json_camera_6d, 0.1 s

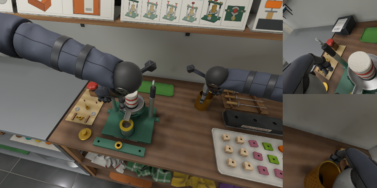R 317 10 664, 0 68 73, 67 -54 51, 70, tips 15 4 125, 23 90 126, 6 88 126, -10 40 66, -21 39 59. L -95 32 507, 0 68 73, 69 54 -49, 52, tips 15 -14 124, 24 -80 125, 6 -82 125, -11 -40 66, -22 -39 59. Base. Camera 572, 0 -69 -73
{"right": {"position": [0.317, 0.010, 0.664], "rotation": [-0.743, -0.488, 0.459, 0.670, -0.542, 0.507], "gripper": 0.070, "thumb": [0.015, 0.004, 0.125], "index": [0.023, 0.090, 0.126], "middle": [0.006, 0.088, 0.126], "ring": [-0.010, 0.040, 0.066], "little": [-0.021, 0.039, 0.059]}, "left": {"position": [-0.095, 0.032, 0.507], "rotation": [0.726, -0.503, 0.469, 0.688, 0.536, -0.490], "gripper": 0.052, "thumb": [0.015, -0.014, 0.124], "index": [0.024, -0.080, 0.125], "middle": [0.006, -0.082, 0.125], "ring": [-0.011, -0.040, 0.066], "little": [-0.022, -0.039, 0.059]}, "base": [0.000, 0.000, 0.000]}

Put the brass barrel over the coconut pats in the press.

{"right": {"position": [0.316, 0.010, 0.664], "rotation": [-0.742, -0.487, 0.460, 0.670, -0.542, 0.507], "gripper": 0.064, "thumb": [0.015, 0.006, 0.125], "index": [0.023, 0.088, 0.126], "middle": [0.006, 0.083, 0.126], "ring": [-0.010, 0.040, 0.066], "little": [-0.021, 0.039, 0.059]}, "left": {"position": [-0.137, 0.053, 0.524], "rotation": [0.701, -0.520, 0.488, 0.713, 0.515, -0.475], "gripper": 0.048, "thumb": [0.015, -0.019, 0.124], "index": [0.024, -0.078, 0.125], "middle": [0.006, -0.080, 0.125], "ring": [-0.010, -0.040, 0.065], "little": [-0.021, -0.039, 0.058]}, "base": [0.000, 0.000, 0.000]}
